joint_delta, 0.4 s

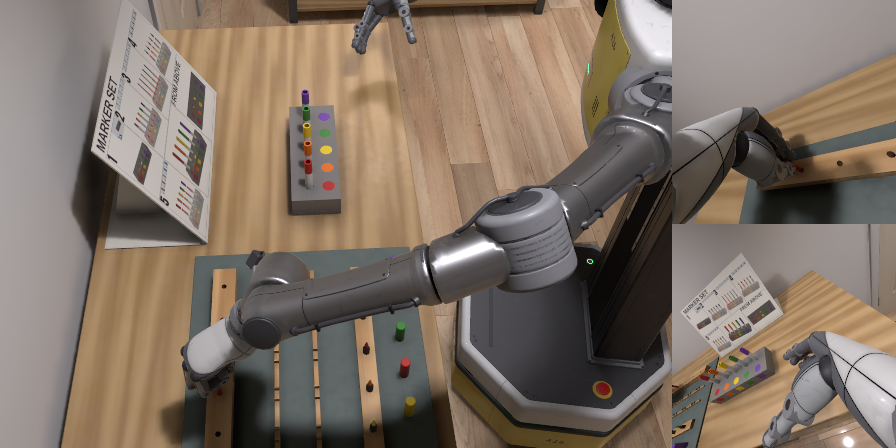R joints 30 81 -40 118 -87 28 -103, 526 -186 139, -2 90 -43, 91 -16 -38, 104, tips 9 -10 133, 25 112 135, 6 113 135, -11 113 131. L joints 92 78 -120 63 -81 34 -142, 710 595 91, 0 0 -100, -86 -52 0, 0, tips 17 -41 134, 25 -59 136, 6 -56 135, -11 -43 70. Torso joints 660. Base. Camera 460 1104 1145, 8 -62 -78, -99 -13 0

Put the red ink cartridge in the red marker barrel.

R500500500501500499500500i500500500m500500500r500500500 L523513508504501528486499t500496499i500504499m500503499r500499496 B500500500
